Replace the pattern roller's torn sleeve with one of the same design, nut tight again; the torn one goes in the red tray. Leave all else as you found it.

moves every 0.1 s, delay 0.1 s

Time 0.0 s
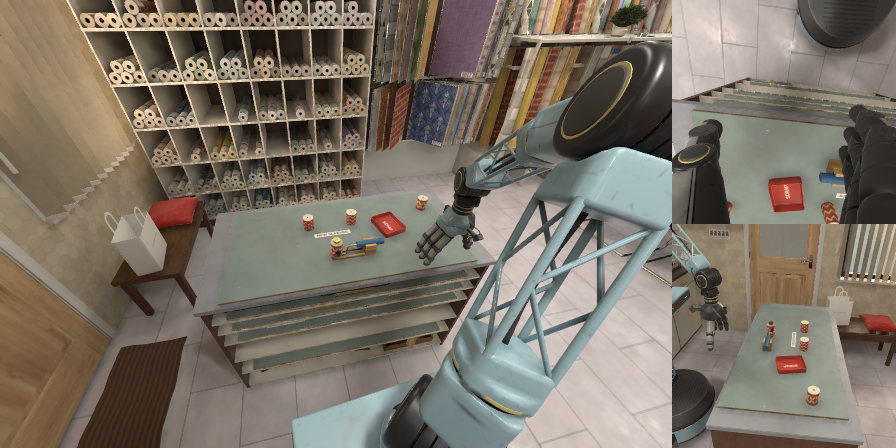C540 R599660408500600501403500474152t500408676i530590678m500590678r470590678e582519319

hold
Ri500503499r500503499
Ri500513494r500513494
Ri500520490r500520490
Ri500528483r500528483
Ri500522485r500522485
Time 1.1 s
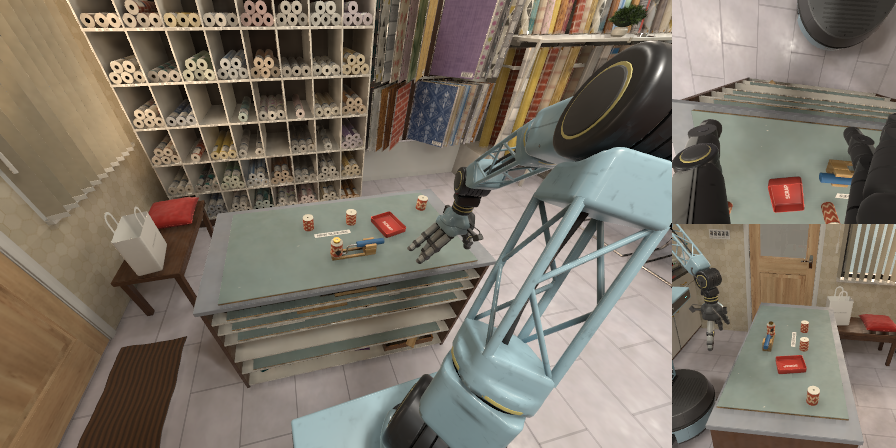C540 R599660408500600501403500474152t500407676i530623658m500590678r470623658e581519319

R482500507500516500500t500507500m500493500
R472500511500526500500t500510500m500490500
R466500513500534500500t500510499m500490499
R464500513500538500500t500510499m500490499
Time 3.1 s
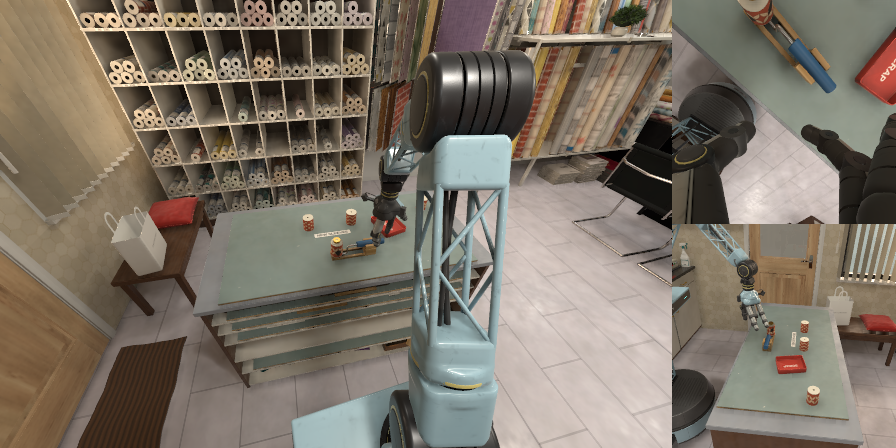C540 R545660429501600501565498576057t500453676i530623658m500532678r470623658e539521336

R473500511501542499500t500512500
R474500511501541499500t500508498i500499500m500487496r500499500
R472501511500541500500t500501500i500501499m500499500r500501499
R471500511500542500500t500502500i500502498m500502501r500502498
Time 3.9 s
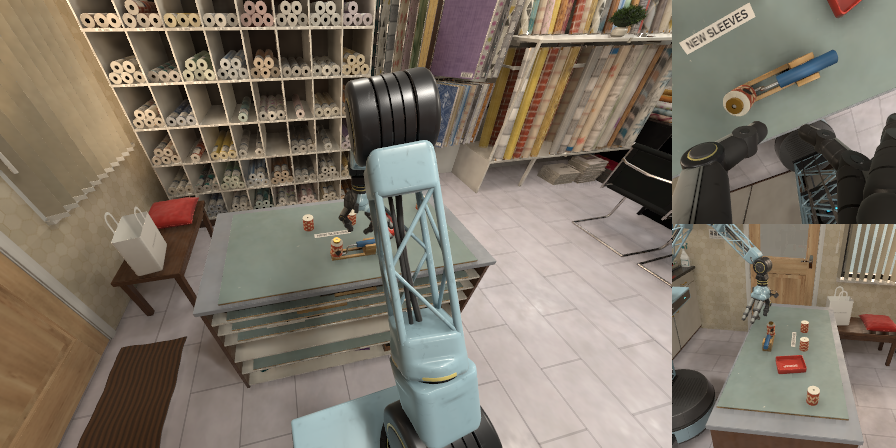C540 R522660439503600498594497466039t500467676i530624658m500529678r470624658e517528343

R464508514500543499500
R462514515500544499500
R468520513500536499500
R479522509501522500500
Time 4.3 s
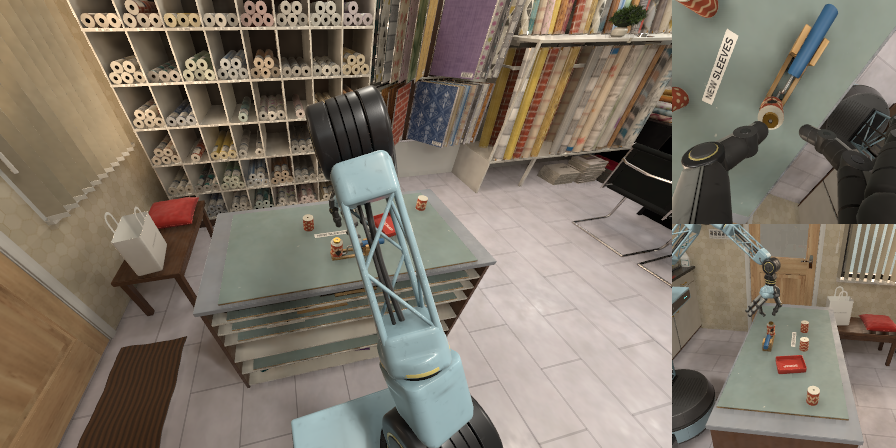C540 R507664444502600496556496417039t500467676i530625657m500530678r470625657e503536347

R491517504501509500500
R498508501
hold
hold
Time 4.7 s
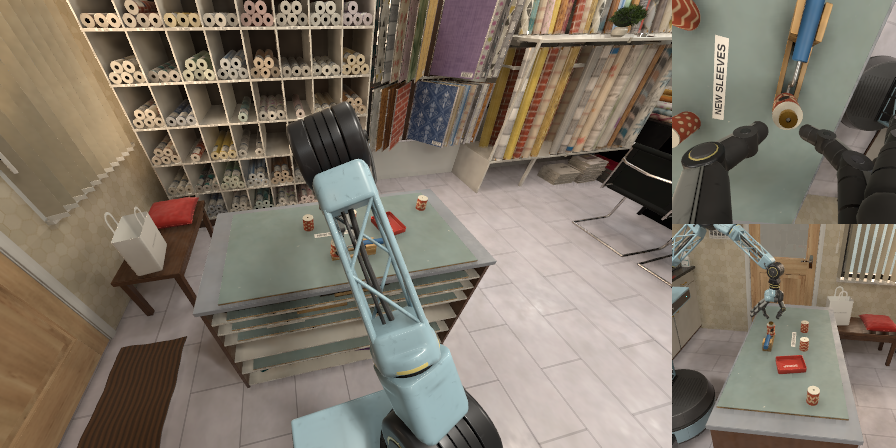C540 R501670447502600497538496408039t500467676i530625657m500530678r470625657e497541350

hold
hold
hold
R500502499500501500500
R500504498
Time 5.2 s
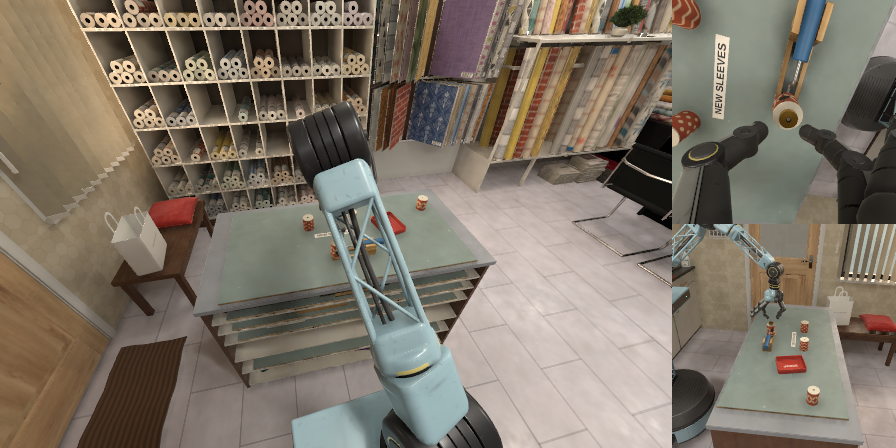C540 R501670447502600497538496408039t500467676i530625657m500530678r470625657e498541350

R501506497500501500500
R501505497
R501505497500501500500
R501505498
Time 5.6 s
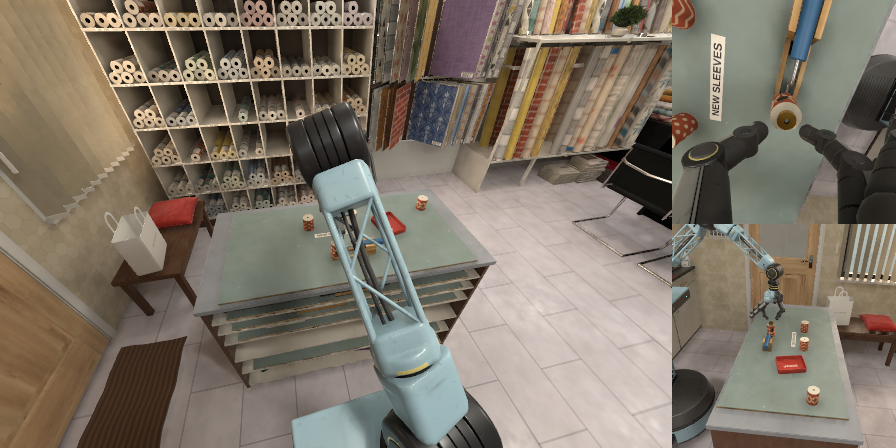C540 R501672446502600497537496407039t500467676i530625657m500530678r470625657e497541350

R501506498500501500500
R501506498
R500506498
R500506499
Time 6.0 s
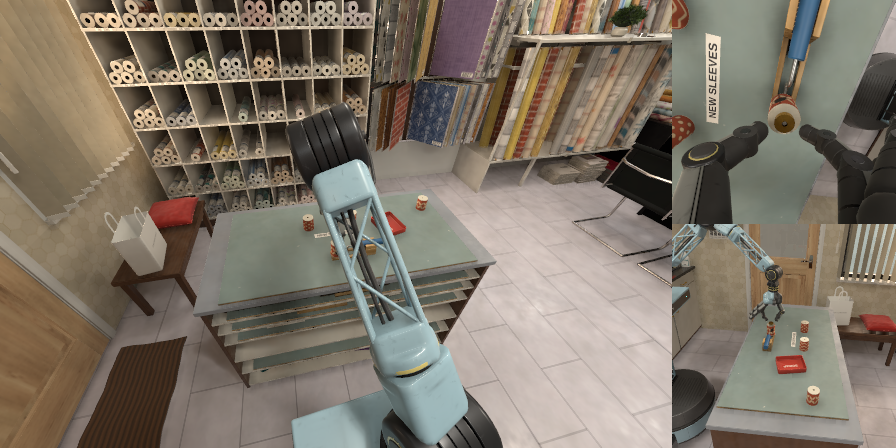C540 R501675445502600497536496407039t500467676i530625657m500530678r470625657e497542351

R500506500
R501506501
R500506500
R500506500
